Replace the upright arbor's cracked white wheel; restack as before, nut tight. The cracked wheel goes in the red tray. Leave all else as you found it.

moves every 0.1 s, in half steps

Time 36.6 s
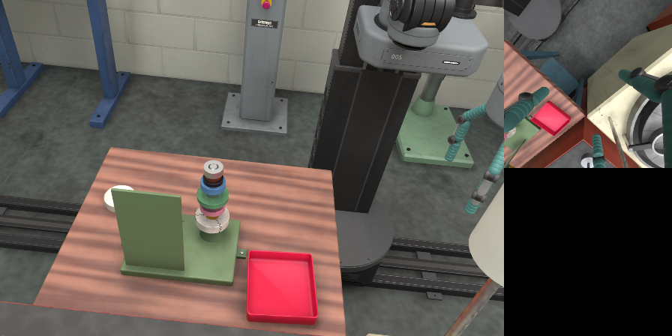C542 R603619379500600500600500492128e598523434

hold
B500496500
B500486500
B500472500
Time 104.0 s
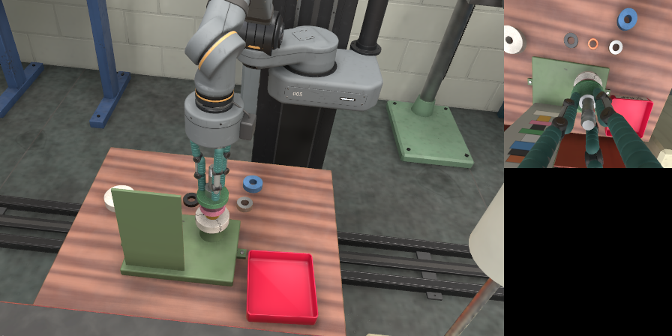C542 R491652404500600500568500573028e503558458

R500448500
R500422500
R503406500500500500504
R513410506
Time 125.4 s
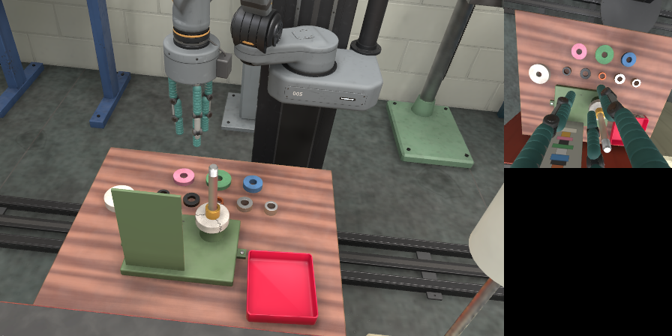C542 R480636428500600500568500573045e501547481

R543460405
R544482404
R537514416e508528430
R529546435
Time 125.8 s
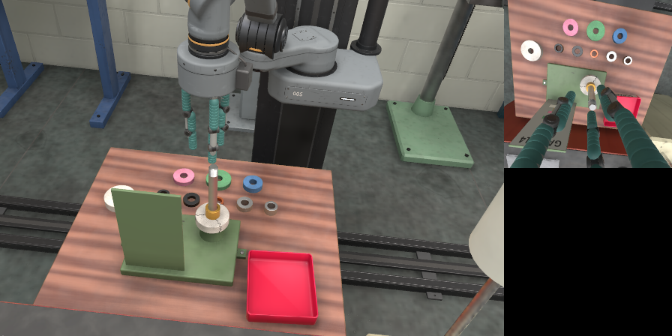C542 R489632408500600501568499573045e504552464

R515578464
R506602487
R500612500
R499608502
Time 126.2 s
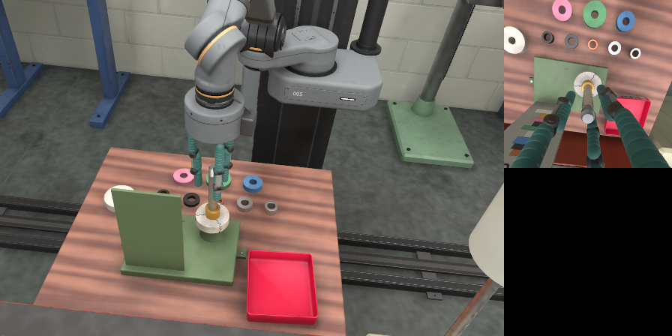C542 R491652404500600501568499573045e503558457

R500592500
R500570500497500500477
R500538500
R500514500
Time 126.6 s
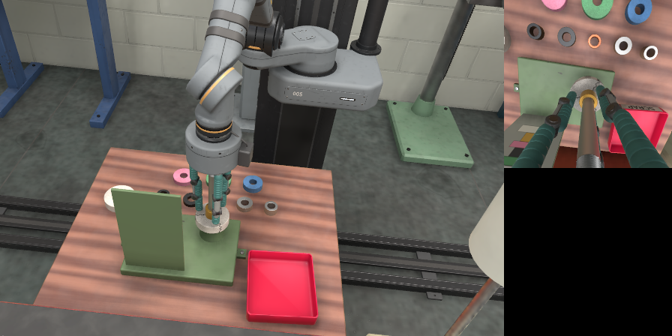C542 R491668404500600500568500573038e502562453

R500502500500500500500
hold
hold
hold
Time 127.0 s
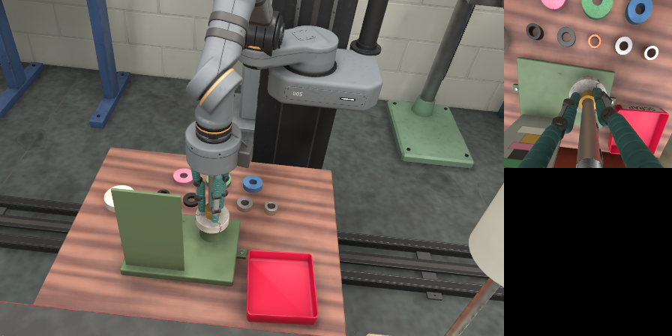C542 R491668404500600500568500573029e502563453

R500472500500500500492
R500440500
R500410500
R500394500
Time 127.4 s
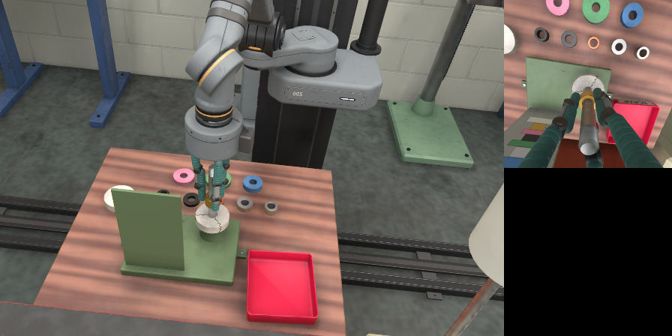C542 R491656404500600500568500573028e503558456

R500390500
R502392501
R510398507
R521414519
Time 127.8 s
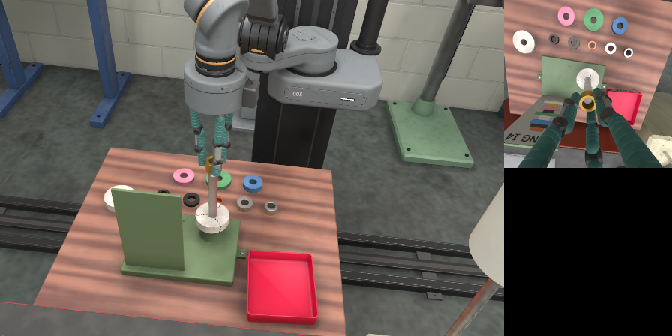C542 R491633404500600499568500573028e506552462

R546454542e518478547
R568494563
R574524572
R572544571
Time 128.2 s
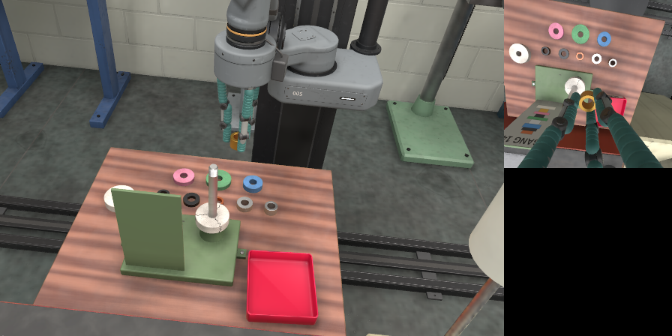C542 R504630416499600499568501573028e511547475

R564562562
R557576555501500498504
R550586547
R544590541
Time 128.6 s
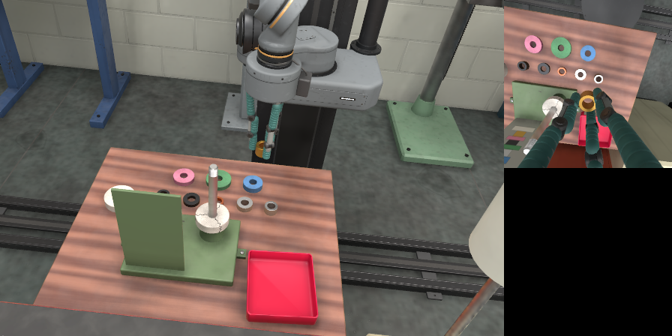C542 R517646428499600499568501573028e514545481

R541594539
R541592539
R541594539
R539594535
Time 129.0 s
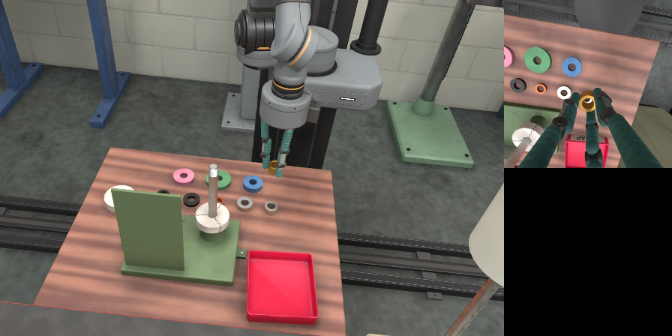C542 R525664436500600500568500573028e518548475

R529594525e527542445
R518590516e521554449
R509568509
R503542500498500499515
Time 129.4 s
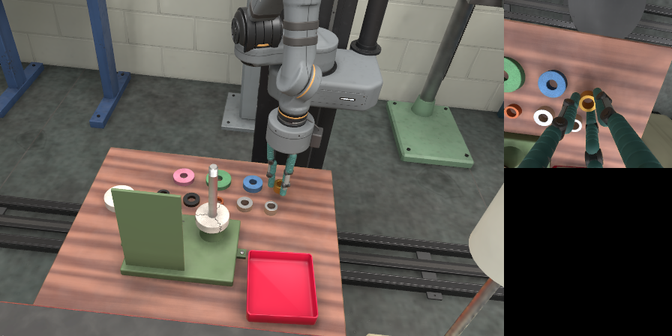C542 R530685441500600500568500573028e524557464

R500518497
hold
R500500500
hold
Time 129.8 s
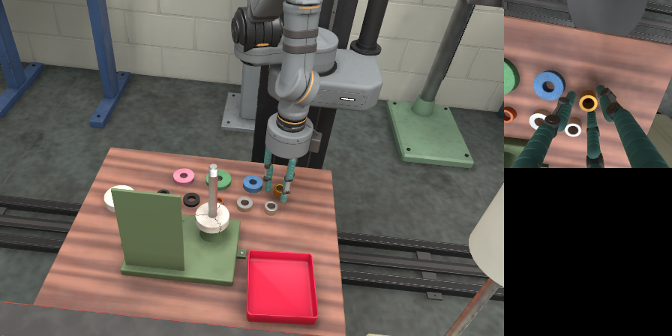C542 R530688441500600499568500573043e524559462

hold
hold
hold
R500474500
R498446499
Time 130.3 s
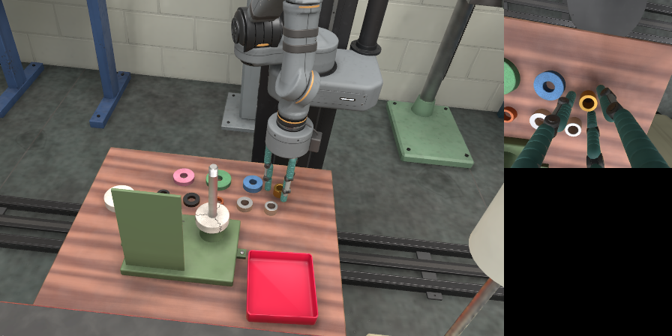C542 R530687441500600500568500573043e524557463

R492420494
R483408486502500501540
R474406474503500500540
R465408466501500498540
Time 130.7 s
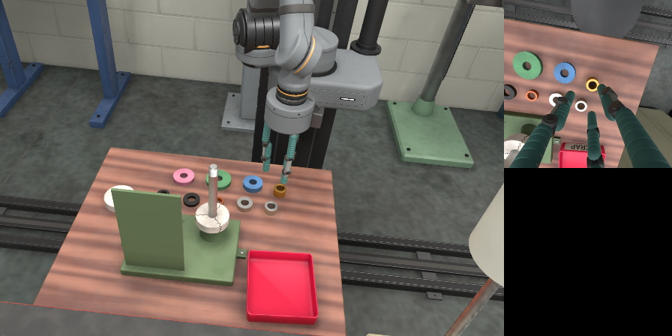C542 R527667438500600500568500573051e518548476

R462408463500500500500
R459408464
R459412461
R457416457
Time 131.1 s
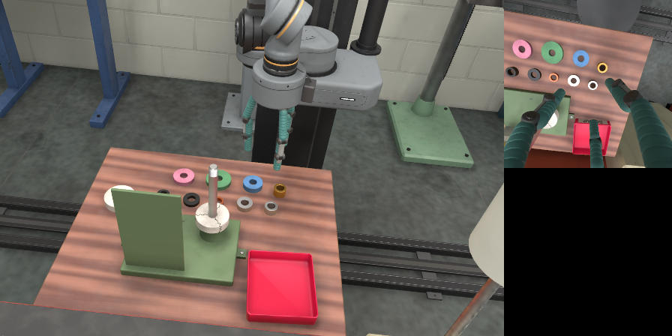C542 R519647430501600499568500573085e514545482

R447426450
R438438442
R431456434
R426472431
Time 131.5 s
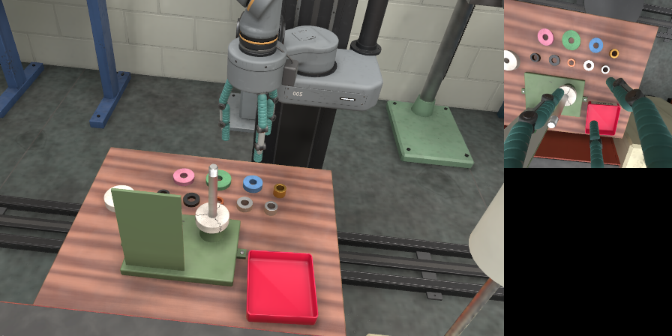C542 R506633418501600500568499573085e511547476

R425488430
R430504433
R449540451
R470574474
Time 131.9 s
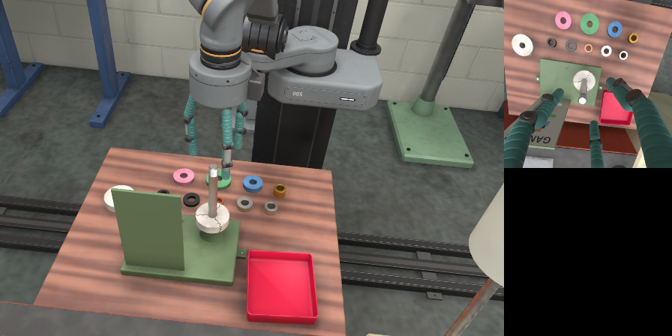C542 R492635405501600501568499573085e506553462

R488594489e482528480
R496602495
R497608500
R500604500
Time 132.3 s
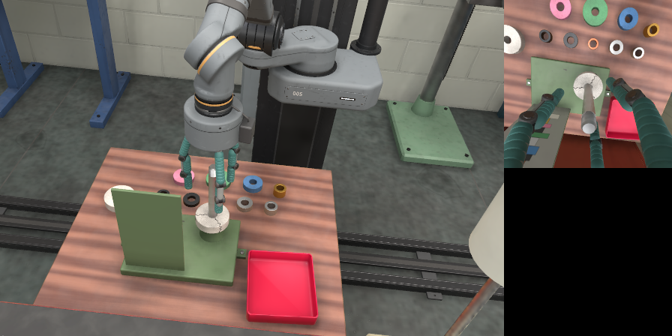C542 R490656404500600500568499573085e502559456

R500586500
R500562500497500500477
R500536500
R500514500500500500500
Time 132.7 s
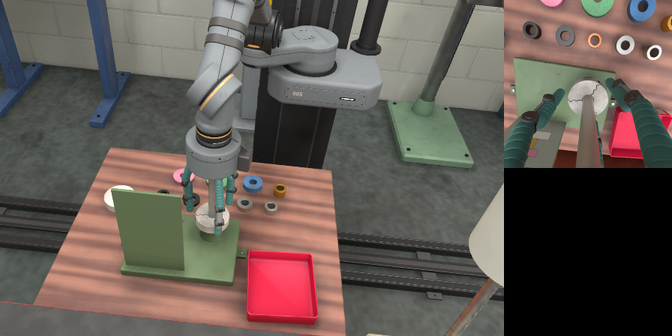C542 R491671404500600500568500573079e501564452

hold
R500500500
hold
hold
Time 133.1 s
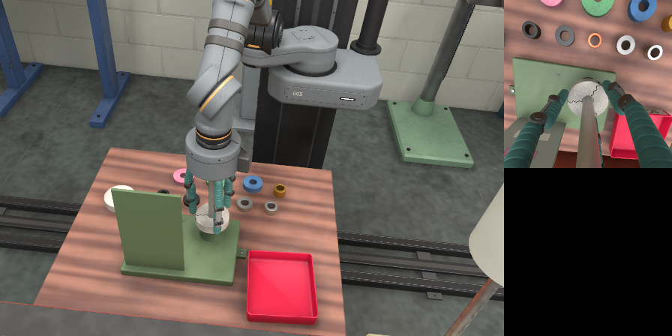C542 R491671404500600500568500573068e501565452

R500500500500500500492
hold
hold
R500476500
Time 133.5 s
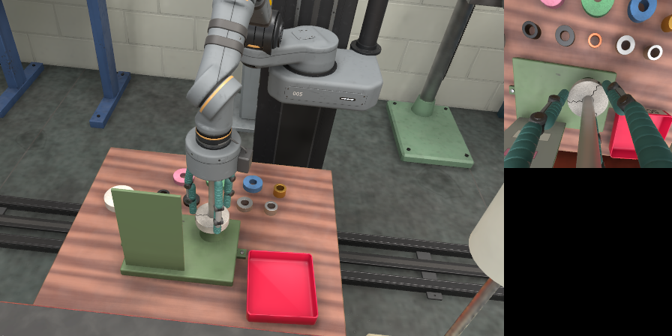C542 R491671404500600500568500573068e501565452

R500446500
R500418500
R500402500
R500396500
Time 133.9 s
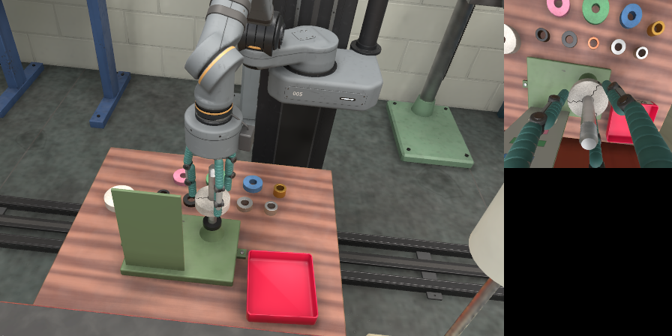C542 R490655404500600500568500573068e503558457

R500396500
R500394500
R502398497
R518416486
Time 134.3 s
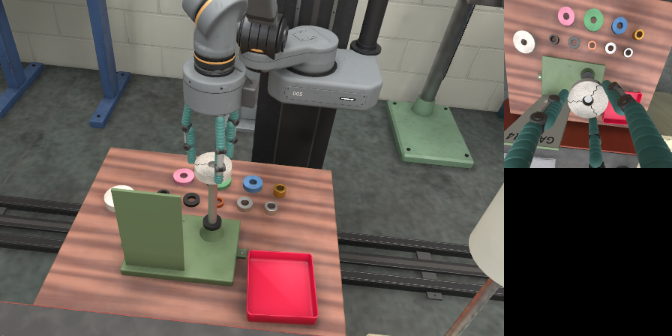C542 R491633404500600500568500573068e505553461

R535438471
R558470453
R574500440
R578524435
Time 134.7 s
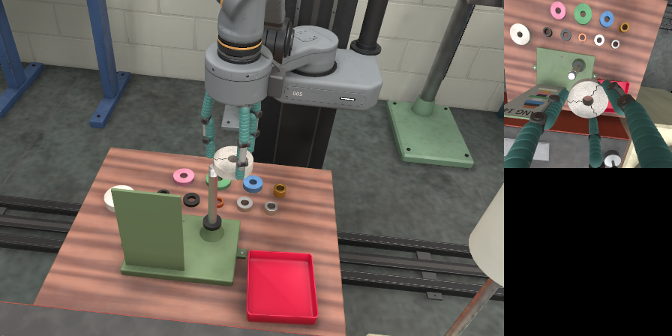C542 R502625394500600501568499573068e512555452

R573536439e531530449
R565552446
R557566454
R548580460
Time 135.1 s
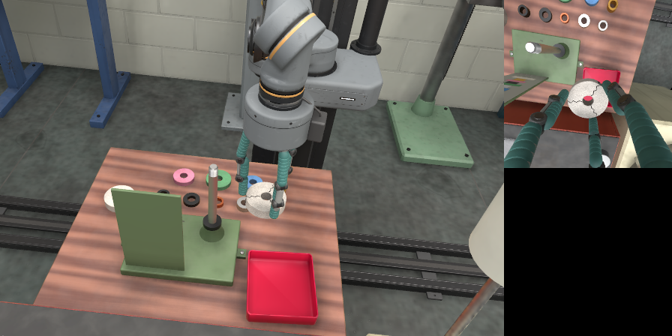C542 R516636382500600501568499573068e519562441

R540588467
R535592471
R534592473
R533594474
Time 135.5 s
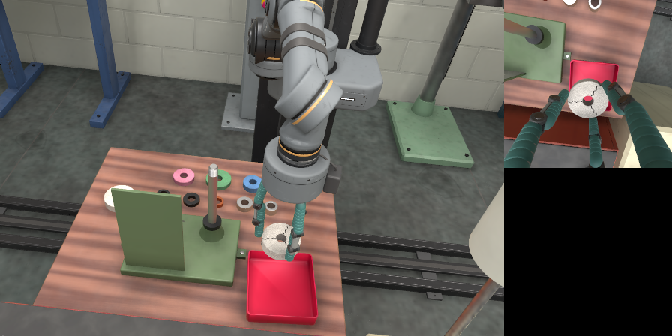C542 R525656375500600501568499573068e523570433

R529592476
R519578484
R507556493
R500530500
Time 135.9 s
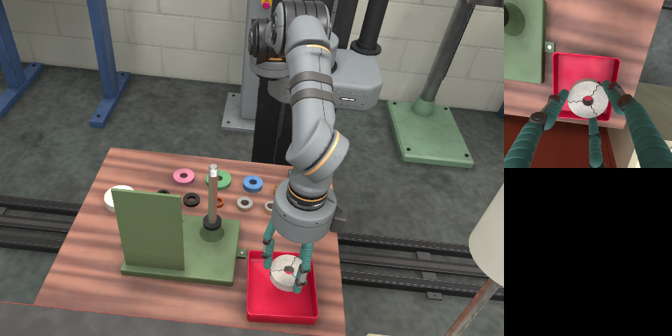C542 R529673372500600501568500573068e525579427

hold
hold
hold
R500516500e497514500
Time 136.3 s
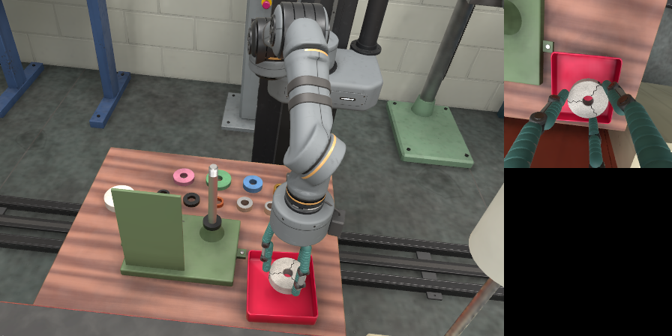C542 R529675372500600500568500573068e525579427

R500532500
R500538500
R500536500
R499528502
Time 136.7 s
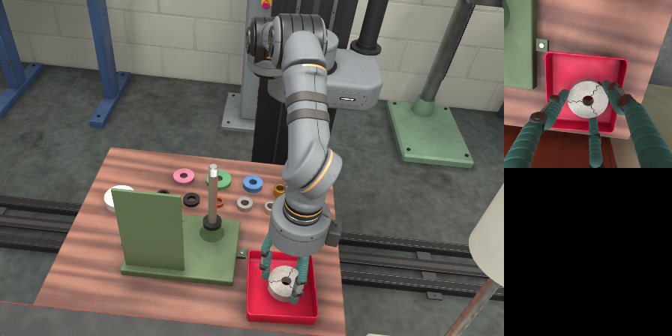C542 R529681372500600500568500573068e525584425

R499520502500500500511
R500510500
R500502500
hold
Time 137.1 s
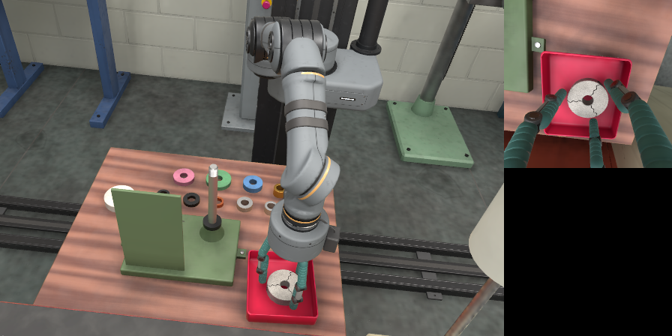C542 R529685372500600500568500573079e525585425

hold
hold
R500474500
R499448504
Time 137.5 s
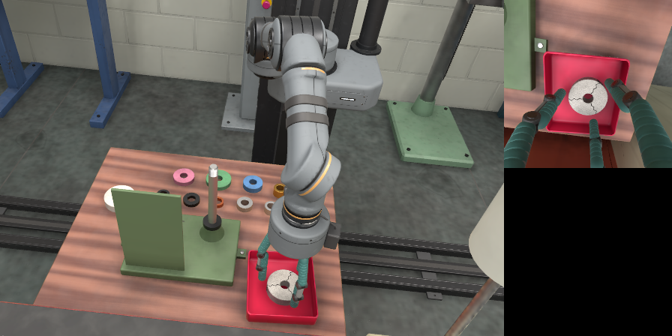C542 R529681372500600500568500573079e525584425

R489434526
R477436553500500500508
R466454576500502500500
R462476591
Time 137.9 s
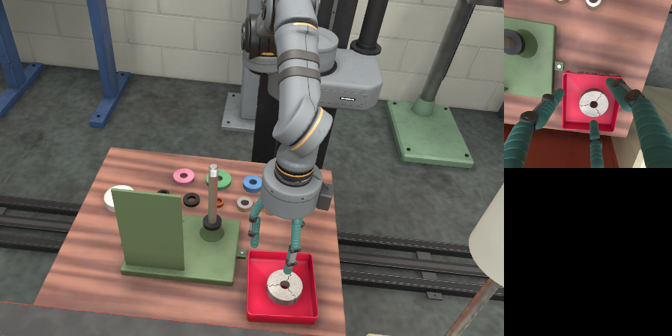C542 R525670382500600499569501573083e521572436

R461486597503502500500
R458488598503502500500e466462579
R456490596502504501500
R453492594
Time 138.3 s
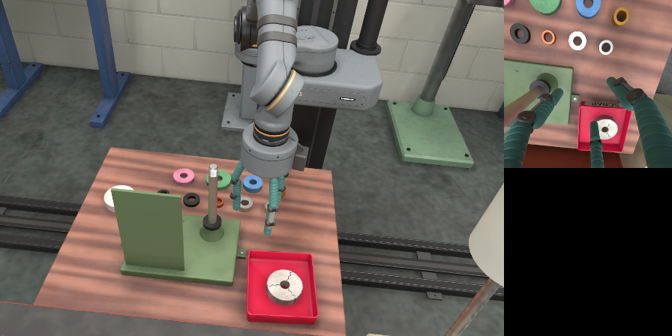C542 R514667406500600499570501571087e514562454

R445494588503502500500
R437498583503504500500
R427502576
R420506568501504498500
